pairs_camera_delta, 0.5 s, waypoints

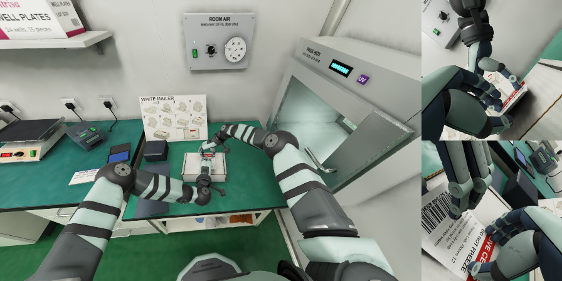R -17 85 781, -2 74 67, -100 -7 5, 42, tips 12 12 104, 18 68 106, 3 66 105, -10 68 102. L -13 128 717, 0 8 100, -6 100 -7, 26, tips 13 -20 104, 18 -58 106, 4 -58 105, -11 -58 102. Base. Camera 1492, 0 -70 -71

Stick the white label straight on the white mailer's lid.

R: position x=+1 y=+7 z=+5 rotation rx=-0.6 ry=+0.6 rz=-0.4 grip=+6 thumb thumb_x=+0 thumb_y=-1 thumb_z=+0 index index_x=+0 index_y=+0 index_z=+0 middle middle_x=-1 middle_y=+11 middle_z=+2 ring ring_x=-1 ring_y=+1 ring_z=+0 | L: position x=-3 y=+4 z=-12 rotation rx=-0.1 ry=+0.0 rz=+0.0 grip=-1 thumb thumb_x=+0 thumb_y=-1 thumb_z=+0 index index_x=+0 index_y=+0 index_z=+0 middle middle_x=+0 middle_y=+0 middle_z=+0 ring ring_x=+0 ring_y=+0 ring_z=+0 | base forward=+0 left=+0 turn_left=+0.0
